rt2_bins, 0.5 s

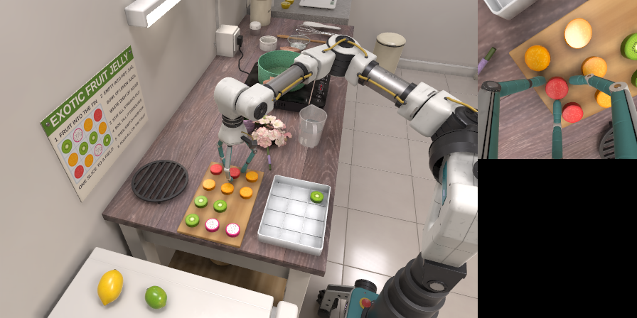R 631 -41 26, 1 0 -100, 79 62 0, 46, tips 0 -30 199, 26 15 200, -26 15 200. Base. Camera 303 640 808, 30 -66 -69, -91 -41 0

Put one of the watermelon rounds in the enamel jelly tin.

0 127 128 130 128 128 128 226 128 132 127 123 125 127 133 125 127 128 128 128
